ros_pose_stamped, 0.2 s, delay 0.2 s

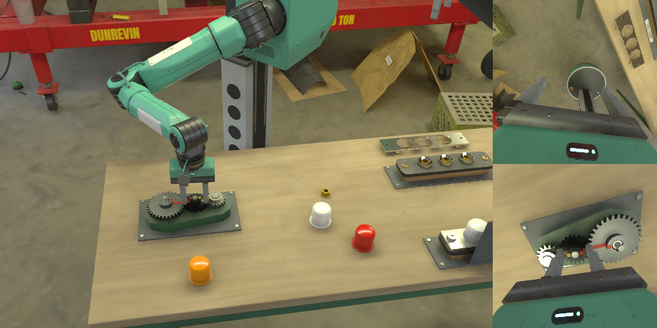R 206 -674 66, 1 -1 -100, -75 -66 0, 44. L 463 255 337, 0 0 -100, 0 -100 0, 110. Base. Camera 870 -1332 966, -46 61 -65, 80 60 0
right_pose: {position: {x: 0.2056, y: -0.6742, z: 0.0661}, orientation: {x: 0.910, y: -0.414, z: 0.004, w: 0.002}}
right_gripper: {position: 0.0438}
left_pose: {position: {x: 0.4625, y: 0.2555, z: 0.3374}, orientation: {x: -1.000, y: -0.001, z: 0.001, w: 0.000}}
left_gripper: {position: 0.1100}
base: {forward: 0.0000, left: 0.0000, turn_left: 0.000}

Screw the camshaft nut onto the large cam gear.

right_pose: {position: {x: 0.2156, y: -0.6623, z: 0.1012}, orientation: {x: 0.910, y: -0.415, z: 0.003, w: 0.001}}
left_pose: {position: {x: 0.4624, y: 0.2553, z: 0.3376}, orientation: {x: -1.000, y: -0.001, z: 0.001, w: 0.000}}
base: {forward: 0.0001, left: 0.0001, turn_left: 0.000}
